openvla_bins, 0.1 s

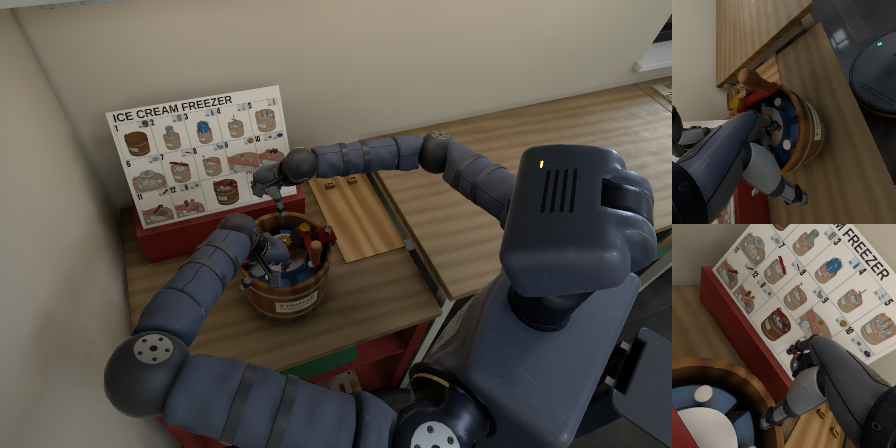R -174 -60 1117, -8 62 78, -70 -59 40, 69, tips 15 -11 123, 15 104 124, 6 44 74, -10 40 66, -21 39 60. L -158 117 964, -36 62 70, -71 31 -63, 69, tips 15 10 123, 15 -103 124, 6 -44 74, -9 -40 66, -21 -39 60. Base. Camera 1063, 6 -62 -78

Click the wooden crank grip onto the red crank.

128 128 128 128 128 128 184 128 128 128 128 128 128 128 128 128 128 128 128 128 128 128 133 128 129 129 130 118 182 128 128 128 128 128 128 128 128 128 128 128 128 128 128 128 128 128 128
